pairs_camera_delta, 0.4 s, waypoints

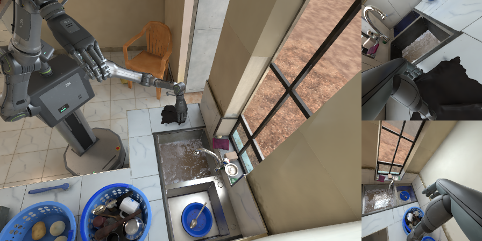R -307 -191 650, -9 58 81, 83 49 -26, 114, tips 18 -13 147, 25 124 148, 5 125 149, -15 125 145, -33 123 122. L -23 -56 1586, -11 43 90, -24 -89 39, 110, tips 18 8 148, 25 -120 149, 5 -120 149, -15 -121 145, -32 -115 126. Camera 2103, 8 -58 -81

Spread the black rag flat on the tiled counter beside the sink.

R: position x=+0 y=+0 z=+0 | L: position x=-2 y=+8 z=+11 rotation rx=+0.0 ry=-0.1 rz=+0.1 grip=-1 thumb thumb_x=+0 thumb_y=+0 thumb_z=+0 index index_x=+0 index_y=+0 index_z=-1 middle middle_x=+0 middle_y=+1 middle_z=+0 ring ring_x=+0 ring_y=+0 ring_z=+0 little little_x=-1 little_y=-4 little_z=-2
